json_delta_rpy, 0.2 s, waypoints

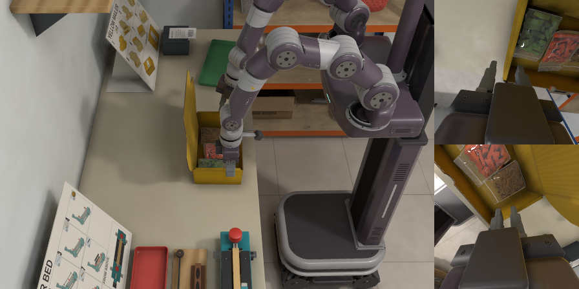R 473 -42 120, 21 3 -98, 92 -34 19, 19. L 466 203 90, -1 1 -100, -2 -100 -1, 42. Base. Camera 532 1272 1344, -2 -68 -73, -100 2 0

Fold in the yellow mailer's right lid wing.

{"right": {"position": {"x": 12.6, "y": -27.7, "z": 8.8}, "rotation": {"roll": 4.0, "pitch": 0.5, "yaw": -7.8}, "grip": 0.17}, "left": {"position": {"x": 0.2, "y": -1.3, "z": -23.0}, "rotation": {"roll": -0.4, "pitch": 0.0, "yaw": 0.0}}, "base": {"forward": -0.1, "left": 0.1, "turn_left": 0.0}}
